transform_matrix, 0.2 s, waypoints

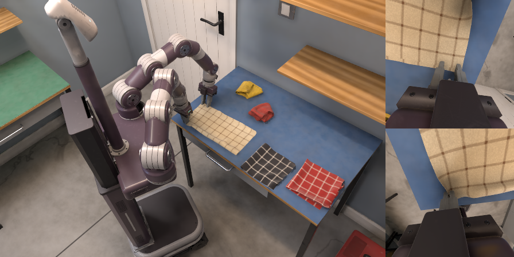R 313 194 774, 7 0 -100, 40 -91 3, 3. L 464 257 776, -24 -12 -96, -44 90 0, 28. Base. Camera -21 -922 2066, 20 62 -76, 91 -41 -9
right matrix: 0.913 0.403 0.065 0.313 0.405 -0.914 -0.004 0.194 0.058 0.030 -0.998 0.774; gripper: 0.003
left matrix: -0.863 -0.445 -0.239 0.464 -0.429 0.896 -0.116 0.257 0.266 0.002 -0.964 0.776; gripper: 0.028
base: 0.000 0.000 0.000

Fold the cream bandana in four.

right matrix: 0.911 0.409 0.053 0.313 0.409 -0.912 -0.004 0.195 0.046 0.025 -0.999 0.774; gripper: 0.005
left matrix: -0.864 -0.445 -0.236 0.461 -0.431 0.896 -0.112 0.260 0.261 0.005 -0.965 0.772; gripper: 0.032
